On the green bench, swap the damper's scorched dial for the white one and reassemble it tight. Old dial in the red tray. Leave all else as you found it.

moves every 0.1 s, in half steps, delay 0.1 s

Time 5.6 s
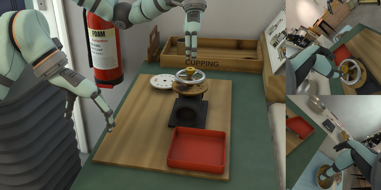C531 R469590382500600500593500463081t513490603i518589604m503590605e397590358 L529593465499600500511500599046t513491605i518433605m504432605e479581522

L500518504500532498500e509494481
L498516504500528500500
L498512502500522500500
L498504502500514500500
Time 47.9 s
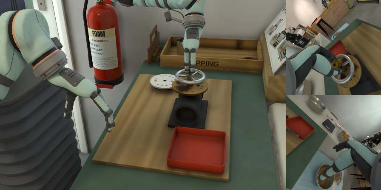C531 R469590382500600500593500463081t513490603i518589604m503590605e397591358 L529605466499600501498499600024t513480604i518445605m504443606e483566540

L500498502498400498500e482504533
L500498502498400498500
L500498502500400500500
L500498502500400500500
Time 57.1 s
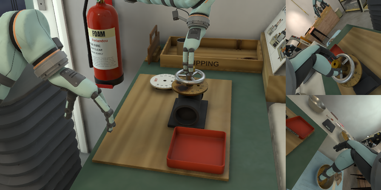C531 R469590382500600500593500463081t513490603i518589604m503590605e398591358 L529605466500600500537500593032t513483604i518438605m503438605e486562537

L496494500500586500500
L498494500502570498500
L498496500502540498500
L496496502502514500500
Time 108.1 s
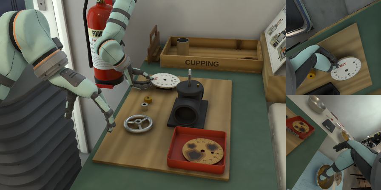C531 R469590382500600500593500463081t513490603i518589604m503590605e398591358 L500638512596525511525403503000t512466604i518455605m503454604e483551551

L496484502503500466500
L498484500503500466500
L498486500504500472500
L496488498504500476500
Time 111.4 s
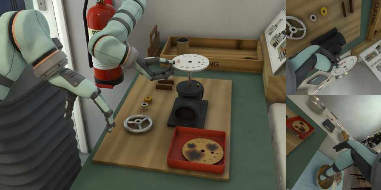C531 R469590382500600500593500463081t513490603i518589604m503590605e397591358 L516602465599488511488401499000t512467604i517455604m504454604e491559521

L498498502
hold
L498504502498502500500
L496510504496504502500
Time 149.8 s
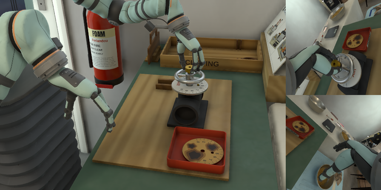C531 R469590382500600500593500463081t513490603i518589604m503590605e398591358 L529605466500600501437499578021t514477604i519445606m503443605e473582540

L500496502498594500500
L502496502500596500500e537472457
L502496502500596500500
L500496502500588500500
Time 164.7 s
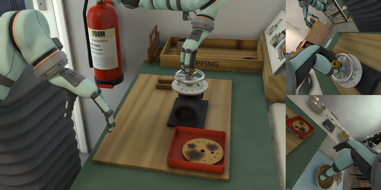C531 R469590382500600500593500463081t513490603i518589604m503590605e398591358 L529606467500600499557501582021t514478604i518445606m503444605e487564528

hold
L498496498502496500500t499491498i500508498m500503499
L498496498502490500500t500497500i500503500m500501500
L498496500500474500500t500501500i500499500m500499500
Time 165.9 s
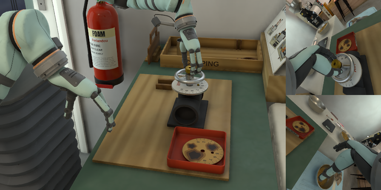C531 R469590382500600500593500463081t513490603i518589604m503590605e397591358 L529606466500600500454500589033t513484605i518437606m503439605e478570546

L500498500498400500500e498526472
L500496500500402498500
L500496500502402498500
L500498500502400500500
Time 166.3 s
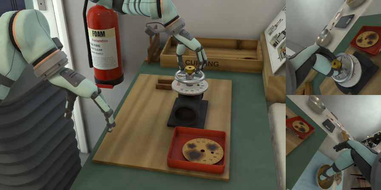C531 R469590382500600500593500463081t513490603i518589604m503590605e397591358 L529606466500600500403500525032t513483605i518438605m503438605e478576538

L500498500502402500500
L500496500502414500500
L498498500502430500500
L496498500502460500500
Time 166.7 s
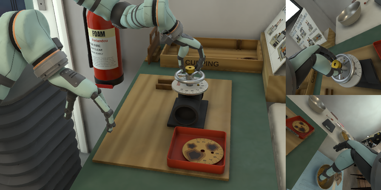C531 R469591382500600500593500463081t513490603i518589604m503590605e397591358 L530606466500600499410500457032t513483605i518438605m503438605e476584519

hold
hold
L498498502502500500500
hold
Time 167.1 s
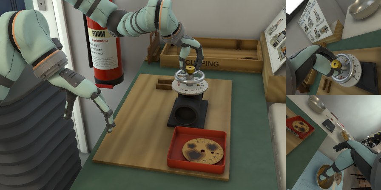C531 R469590382500600500593500463081t513490603i518589604m503590605e397591358 L530606466500600500415500447032t513483605i518438605m503438605e475585516

Lt499496500i500502500m500503500
L498496500500504500500t499494500i500504500m500505500
L498496502500510500500i500504500m500505500
L498496502500526500500i500504500m500506500
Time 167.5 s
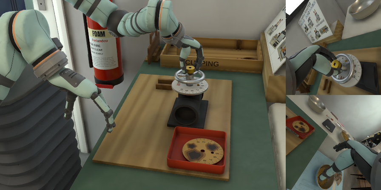C531 R469591382500600500593500463081t513490603i518589604m503590605e397591358 L530606466500600500414501449026t513480605i518441605m503442605e476585518

L498498502500546500500t500500499i500504500m500506499
L498498502500570502500i500504500m500500499
L496498502500588502500i500505500
L496498502498598500500t500494499i500501499m500502499
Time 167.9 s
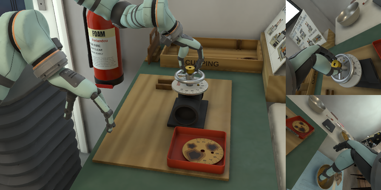C531 R469590382500600500593500463081t513490603i518589604m503590605e397591358 L530606466500600501401500489024t513480604i518444605m503444605e478578533

L496496502498600500500t500489498i500503498m500505499
L496496502498600500500t500486497i500506498m500506499
L496496502498598500500
L498496502500598500500t500489498
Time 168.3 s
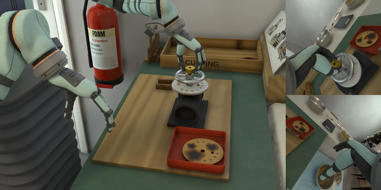C531 R469590382500600500593500463081t513490603i518589604m503590605e397591358 L529606466500600501420500560021t514478604i518444605m503444605e478570547

L500496502500600500500m501506498e512484497
L500496502498600500500
L500496502498598502500
L500496502500598500500
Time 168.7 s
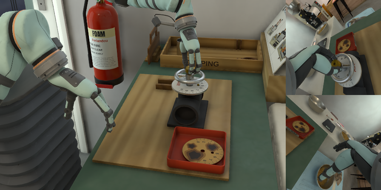C531 R469590382500600500593500463081t513490603i518589604m503590605e398591358 L529606466500600501474500597021t514478605i518444605m503444605e480568546

L498496500498598500500
L498496500498588500500t498489497
L498496500500570500500
L498496498500540500500
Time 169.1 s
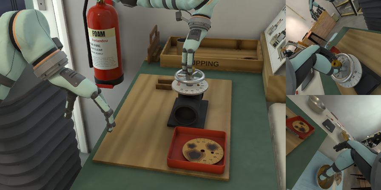C531 R469590382500600500593500463081t513490603i518589604m503590605e398591358 L529606467500600499544501590021t515478605i518444605m503445605e486564533

L498496498500514500500
hold
hold
L498496498500498500500t498492498i499504499m500504499
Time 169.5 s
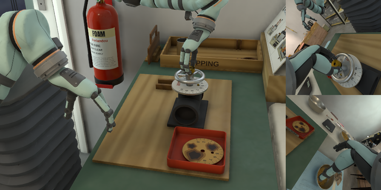C531 R469590382500600500593500463081t513490603i518589604m503590605e398591358 L529606467500600499559501581021t514478605i518444605m503445605e488563528

L498496498500490500500t499497500i500502500m500501500
L498496498500474500500t500501500i500499500m500499500
L498496500500454500500t500501500m500498500
L498498500500430500500t500501500i500498500m500498500
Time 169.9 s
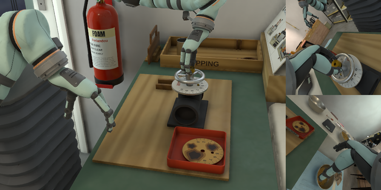C531 R469590382500600500593500463081t513490603i518589604m503590605e398591358 L529606466500600500551500586023t514480605i519444605m503444606e487564530

L498498500500410500500t500502500i500497500m500497500e469522563
L498496500500402500500t500504500i500496500m500496500
L498496500500402500500
L498498500498400498500t500502500m500497500e480504534
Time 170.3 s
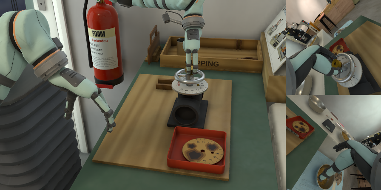C531 R469590382500600500593500463081t513490603i518589604m503590605e398591358 L529606466500600501489499599029t514482605i519441605m503441606e481567543

L498498500498400498500t499500500
L498498498500402500500i499499500
L500496498500400500500
L502496498500398500500e506532449
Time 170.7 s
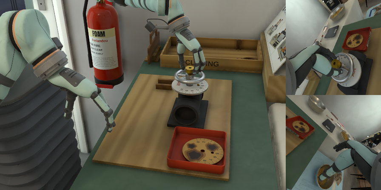C531 R469590382500600500593500463081t513490603i518589604m503590605e398591358 L529606466499600500418499557033t513484605i518439605m503438606e479569545

L502496500500400500500t500499499
L500496502502400498500
L500498502502402498500
L498496500502412500500
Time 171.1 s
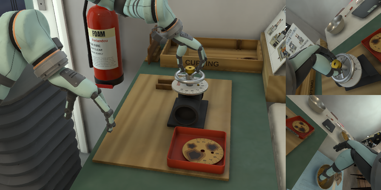C531 R469590382500600500593500463081t513490603i518589604m503590605e398591358 L530606466500600499401500484032t513483604i518438605m503438606e480577530

L498496500504430502500
L498498500504460500500
hold
hold
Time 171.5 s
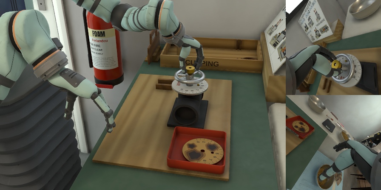C531 R469591382500600500593500463081t513490603i518589604m503590605e397591358 L530606466501600500417500444032t513483604i518438605m503438606e478582518

hold
L498496500500504500500t500498500i500503500m500504499
L498496500500510500500t500496500i500505500m500506499
L498498500500526500500
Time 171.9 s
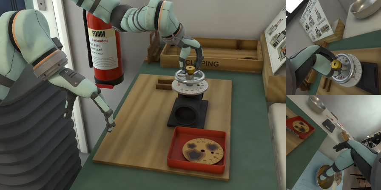C531 R469590382500600500593500463081t513490603i518589604m503590605e397591358 L530606466501600500416501445031t513482604i518439605m503439605e478581519

L496498502500544502500t499497500i500505500m500505500
L496496502500568502500t499502500i500505500m500504500
L496496502498590500500t499500500i500501500m500499500
L496498500498600500500t500495499i500503499m501500500
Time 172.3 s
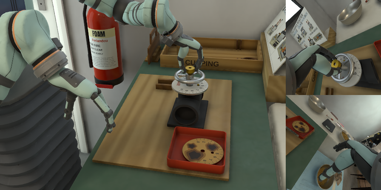C531 R469591382500600500593500463081t513490603i518589604m503590605e397591358 L530606466500600501403500476024t513480604i518443606m503444605e480577529

L496498500500600500500t501490498i500505498m501501499
L496496500500600500500t501490498i500507498m500503499
L496496500498600502500t500490498i500508498m500504499
L498496500498600502500t500491498m500505499
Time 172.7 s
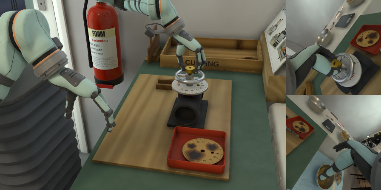C531 R469590382500600500593500463081t513490603i518589604m503590605e397591358 L529606466500600501414500550022t513478604i518444605m504443605e479570545

L498496500498600500500
L498496502498600500500t501491498
L498494500498600502500e521502458
L498496500500600502500
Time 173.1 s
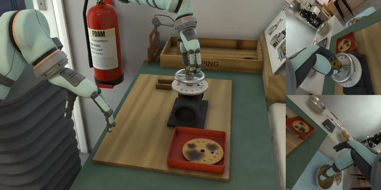C531 R469590382500600500593500463081t513490603i518589604m503590605e397591358 L529606466500600500473500596022t513478604i518444605m503444605e481565547

L498496500500598500500
L498494500500588500500
L496494500500572500500
L496496500500540500500
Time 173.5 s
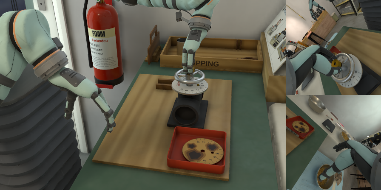C531 R469590382500600500593500463081t513490603i518589604m503590605e398591358 L529606466500600499550500587022t514479604i518444605m503445605e488563530

L498496500500514500500
Lt499494499i499504499m500502499
L496494500502500500500
hold
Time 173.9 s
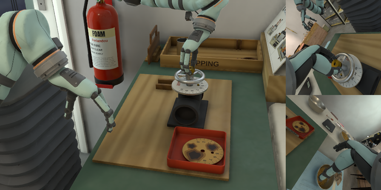C531 R469590382500600500593500463081t513490603i518589604m503590605e398591358 L529606466500600499560501580022t514479604i518444605m503445605e488562528

L498496500
Lt499495499i500503499m500502499
L498496500500496500500t500498500i500501500m500501500
L498496500500488500500t500501500i500499500m500499500
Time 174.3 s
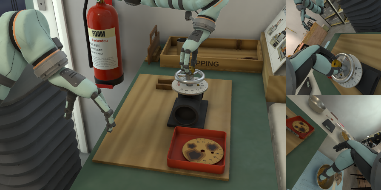C531 R469590382500600500593500463081t513490603i518589604m503590605e398591358 L529606466500600500559500581023t514479604i518444605m503444605e488562528

L498496500500474500500t500501500i500499500
L498496500500456500500t500502500i500498500m500498500
L496496500500430500500t500503500i500497500m500497500
L496498500500410500500t500503500i500497500m500496500
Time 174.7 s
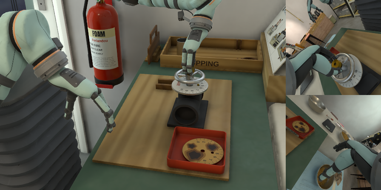C531 R469591382500600500593500463081t513490603i518589604m503590605e398591358 L529606466500600501535500594026t513481605i518442605m503443605e487563533

L498498500498402500500t500502500i500497500m500496500
L498496500498400498500
L498496498500402498500e482502531
L498498498498402500500
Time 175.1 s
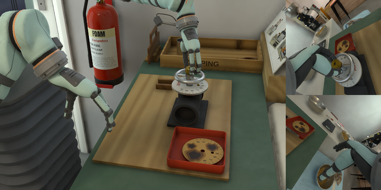C531 R469590382500600500593500463081t513490603i518589604m503590605e398591358 L529606467500600501462499592032t513483605i518439606m503438605e481564547

L498498498498400500500t499500500
L500496498500400500500
L502496498500400500500
L500498500502398498500
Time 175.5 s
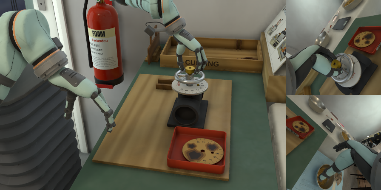C531 R469590382500600500593500463081t513490603i518589604m503590605e398591358 L529606466499600500409499541032t513483605i518439606m503438605e480567546

L500496502502398498500
L500496502502402500500
L498496500502412500500
L498496500502430500500
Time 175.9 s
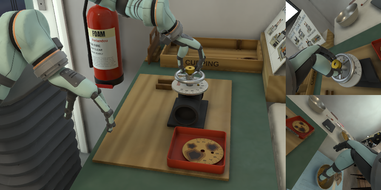C531 R469590382500600500593500463081t513490603i518589604m503590605e398591358 L530606466500600499409500459032t512483605i518439606m503438605e482574527

L498498500502460500500
hold
L498496502502498500500
hold
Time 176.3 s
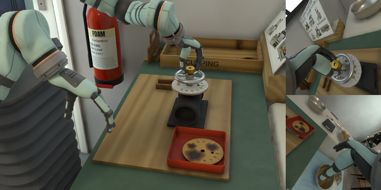C531 R469591382500600500593500463081t513490603i518589604m503590605e398591358 L530606466501600500417500444032t512483605i518439606m503438605e482576521

hold
L498498500500504500500t500496500i500504500m500503500
L498498500500510500500t500494500i500506500m500505500
L496498502500526500500m500505500
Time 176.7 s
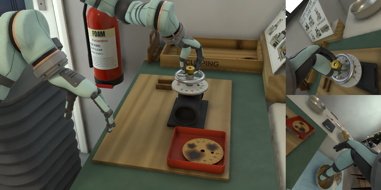C531 R469591382500600500593500463081t513490603i518589604m503590605e398591358 L530606466500600500416500446029t512482605i518440606m503439605e482576521

L496496502500546500500t500498500i500506500m500506500
L498496502500570500500t500501500m500506500
L498498502500590502500i500501500m500506500
L496498502500600502500t500494499i500503499m500501499
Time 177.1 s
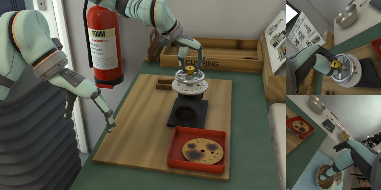C531 R469591382500600500593500463081t513490603i518589604m503590605e398591358 L530606466500600500401500485023t513481605i518445606m503445606e482573531

L496496502498602500500t500489498i500506498
L496496500498600500500t500486496i499509497m501501498
L496496500498600500500t500488497m501503499
L496496500498600500500t501488497i499510497
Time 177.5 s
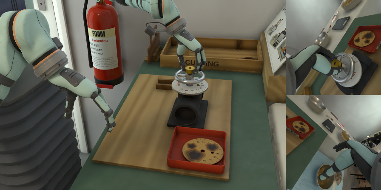C531 R469590382500600500593500463081t513490603i518589604m503590605e398591358 L529606466500600501419499558021t513478604i518444606m503445605e480567546

L498496502498600500500m500504499
L498496502498600500500
L498496502500600500500
L498496502500600500500
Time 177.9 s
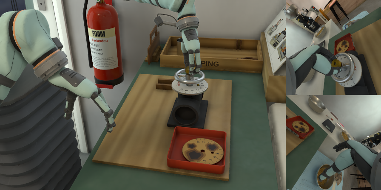C531 R469590382500600500593500463081t513490603i518589604m503590605e398591358 L529606466500600500482500598021t513478604i517443606m503445605e481563547

L498496502500598500500
L496496502500588500500
L496494502500570500500
L498494502500540500500
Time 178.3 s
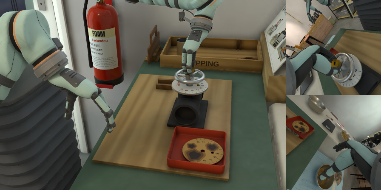C531 R469591382500600500593500463081t513490603i518589604m503590605e398591358 L529606467500600499550501587021t513478604i517443606m503445605e487562534

Lt501491498
Lt500493499i500509498m500503499
Lt501491498i500510498
Lt501493498i500507498
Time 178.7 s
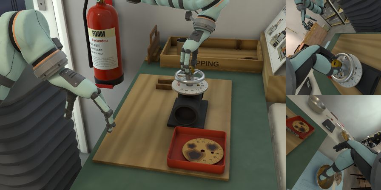C531 R469590382500600500593500463081t513490603i518589604m503590605e398591358 L529606467500600499560501580022t513478605i518444606m503445605e489560529

L496496500500496500500t500497499i500502499m500501499
L496496498500490500500t500501500i500499500m500499500
L496496500500472500500t500501500i500498500m500498500
L496496500500452500500t500501500i499497500m500498500
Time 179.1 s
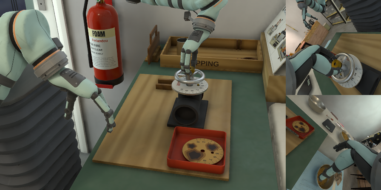C531 R469591382500600500593500463081t513490603i518589604m503590605e398591358 L529606466500600499554501584024t512480605i518443606m503444605e489561530

L496496500502428500500t501502500i499497500m500497500
L498498500500408500500t501504500i500496500m500496500
L498498500498400498500t501503500m500496500e471506562
L498496500500396500500t500501500
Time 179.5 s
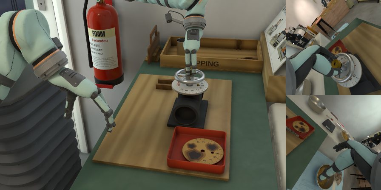C531 R469590382500600500593500463081t513490603i518589604m503590605e398591358 L529606467500600501497499600030t513483605i517439606m503440605e484562542

L498496498498398500500
L498498498498398498500e491510509
L500498498500398500500i500501500
L502496498500396500500
